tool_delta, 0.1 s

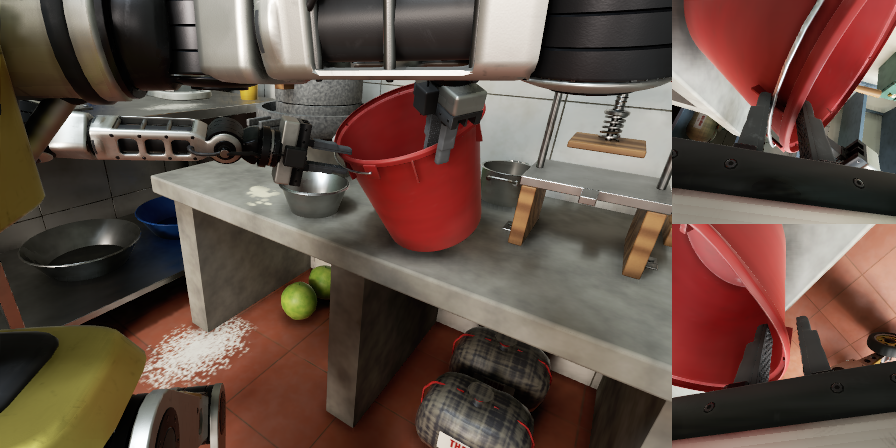R 166 143 611, 6 93 36, 34 32 -88, 26. L 18 188 695, 95 19 24, 19 -98 2, 26. Camera 395, 1 42 91, 100 -3 0

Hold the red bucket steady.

R500500500500500500504 L500500500500500500498
